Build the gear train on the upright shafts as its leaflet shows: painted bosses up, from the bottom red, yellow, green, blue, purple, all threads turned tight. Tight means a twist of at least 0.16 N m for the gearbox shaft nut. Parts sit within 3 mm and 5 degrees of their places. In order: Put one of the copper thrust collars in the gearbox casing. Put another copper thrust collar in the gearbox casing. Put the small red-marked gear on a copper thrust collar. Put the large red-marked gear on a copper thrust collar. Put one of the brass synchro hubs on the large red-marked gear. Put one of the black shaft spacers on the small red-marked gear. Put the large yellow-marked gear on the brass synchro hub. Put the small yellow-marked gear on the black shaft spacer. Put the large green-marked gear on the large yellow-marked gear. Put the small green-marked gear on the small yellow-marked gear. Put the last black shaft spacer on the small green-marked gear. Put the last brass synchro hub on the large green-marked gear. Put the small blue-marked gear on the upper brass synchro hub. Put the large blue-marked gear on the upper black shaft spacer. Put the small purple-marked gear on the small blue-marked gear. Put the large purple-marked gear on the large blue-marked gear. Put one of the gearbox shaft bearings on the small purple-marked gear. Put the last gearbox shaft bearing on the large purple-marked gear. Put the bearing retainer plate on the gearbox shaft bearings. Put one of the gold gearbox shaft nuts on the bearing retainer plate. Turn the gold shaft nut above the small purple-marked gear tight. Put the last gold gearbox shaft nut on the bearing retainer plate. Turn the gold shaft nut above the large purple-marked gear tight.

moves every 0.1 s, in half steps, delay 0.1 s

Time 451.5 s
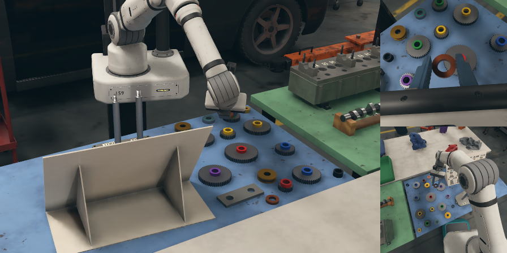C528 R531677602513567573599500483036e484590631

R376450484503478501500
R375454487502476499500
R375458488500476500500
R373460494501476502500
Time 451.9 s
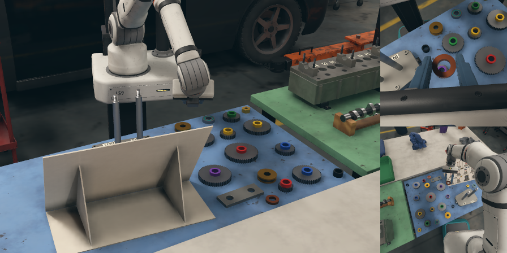C528 R502665598500567574600499501036e473583632

R375464499501476502500
R387474510501478502500
R407486520501480502500
R437496526501484502500
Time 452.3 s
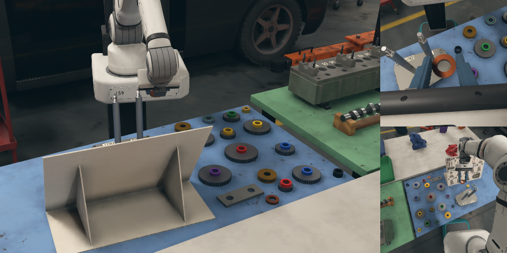C528 R475657598487567573598499517036e463576635

R464502525501490502500
R484502516
hold
hold
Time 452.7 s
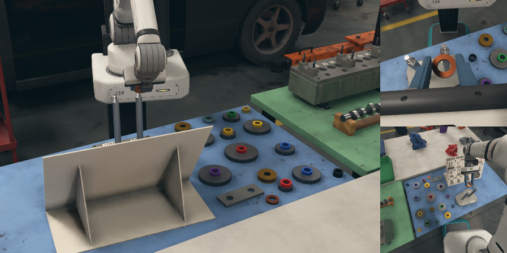C528 R466657603481567572597500525036e460572639

hold
R497502516
R493504530
R492504539
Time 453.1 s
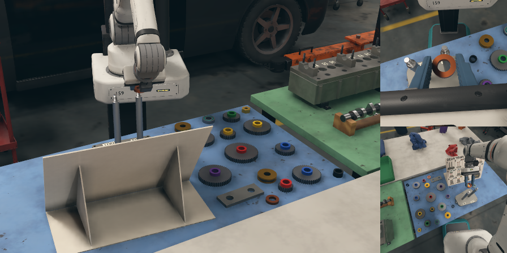C528 R466658605481566572597500525036e460571640

R493504541
R492504539
R493502530
R497502516
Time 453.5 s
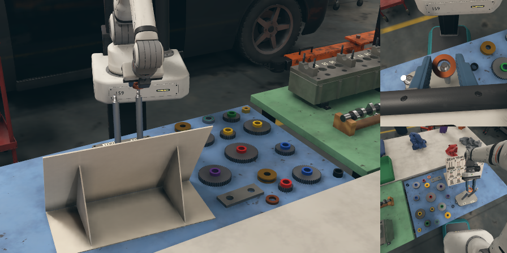C528 R464659613481566572597500525036e459567645

R499500504
hold
hold
R500508500
R500518500
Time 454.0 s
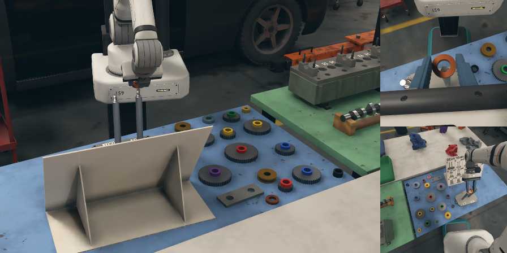C528 R464659614481566572597500525036e458566646

R500524500
R500528500
R500530500
R500530500
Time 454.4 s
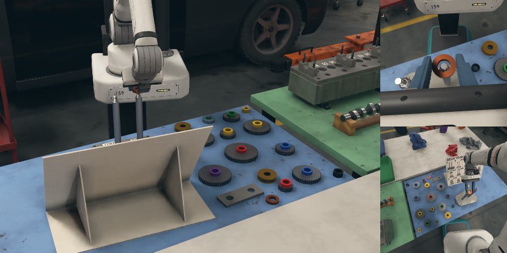C528 R464664614481566572597500525036e459568644

R500532500
R500536500
R500552500
R500568500
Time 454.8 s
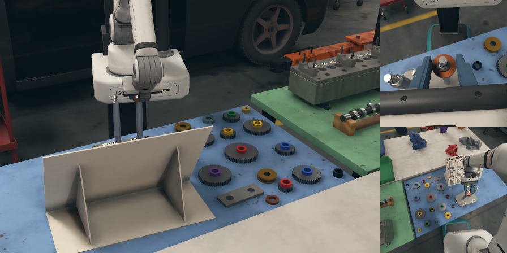C528 R464671614481566572597500525036e460571640

R500578500
R500580500497498499500
R500580500
R500580500
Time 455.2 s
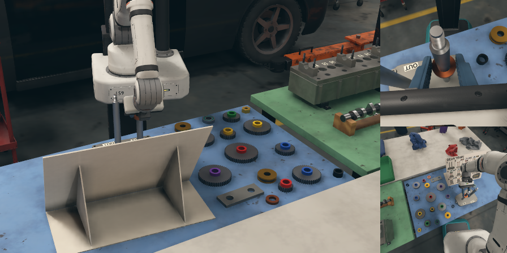C528 R464688614481566572597500526036e461579632

R500580500
R500576500
R500560500
R500542500
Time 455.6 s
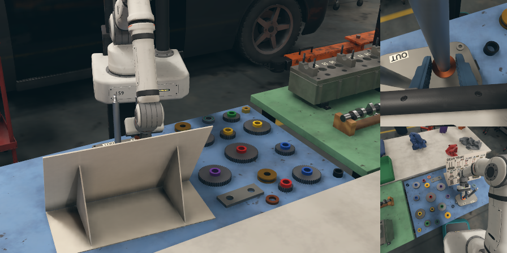C528 R464705614481567572597500526036e463589624

R500528500
R500518500
R500508500
hold
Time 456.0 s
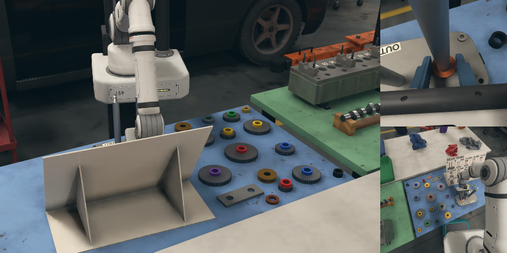C528 R464712614481567572597500526036e464594621

hold
R500500500
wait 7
R500500500500500500511
hold
hold
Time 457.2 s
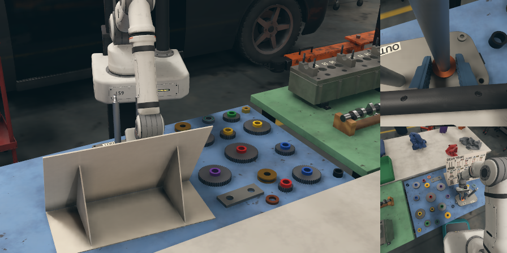C528 R464712614481567572597500526036e464594621

hold
hold
hold
R504490486500502500500
R509480471500506500500
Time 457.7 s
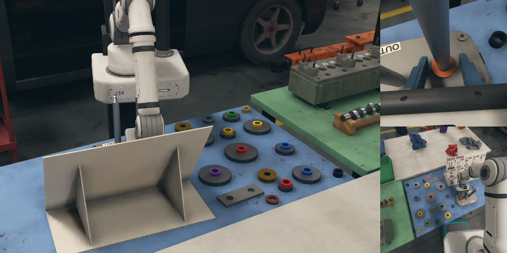C528 R464712614481567572597500526047e464594621

R526474459500522500500
R546470454500538500500
R560474460502550499500
R572478471502556499506
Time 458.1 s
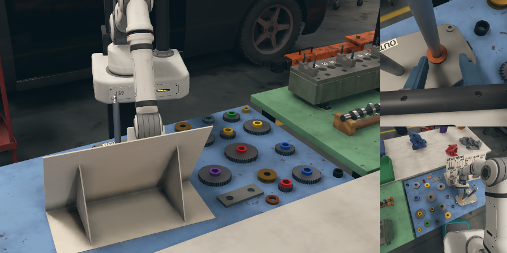C528 R470707606492567574599500510047e462595620

R579480477500558500500
R583482482500560500500
R583482484499560498500
R585482483499560498500
